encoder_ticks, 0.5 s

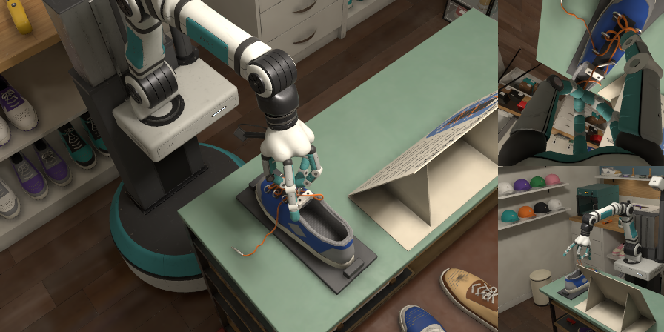R joints -2 10 82 -7 69 -61, 649 -10 199, 34 -10 -94, 43 90 6, 0, tips 0 -6 135, 89 -29 145, 4 4 136, -7 4 134, -89 -29 145. Torso joints 455. Base. Camera 1087 -420 1114, -48 33 -81, 66 75 -8
2028,2157,2975,1969,2836,1356,0,0,-6,135,89,-29,145,4,4,136,-7,4,134,-89,-29,145,455,0,0,2048

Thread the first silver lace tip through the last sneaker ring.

2029,2157,2975,1969,2836,1356,0,0,5,125,89,-29,145,-4,-5,128,1,-1,127,-89,-29,145,455,0,0,2048
